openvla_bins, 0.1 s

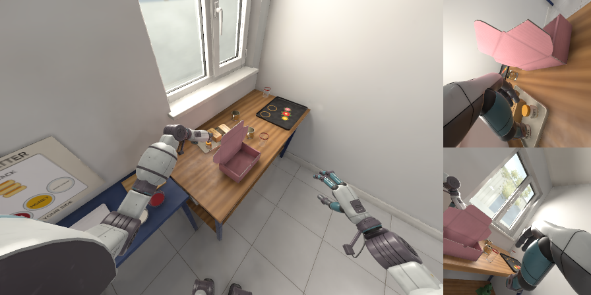R 421 170 630, -12 -10 99, -19 -97 -12, 74, tips 21 11 153, 30 105 155, 6 105 154. L -123 -40 946, -6 17 98, -97 23 -10, 54, tips 22 -21 153, 30 -95 154, 6 -95 155. Base. Head 11 48. Camera 803, 0 -66 -75

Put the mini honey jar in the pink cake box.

128 128 128 128 128 128 159 128 128 128 128 128 128 128 128 128 133 126 132 129 126 134 116 128 128 128 128 128 128 128 128 128 128 128 128 128 128
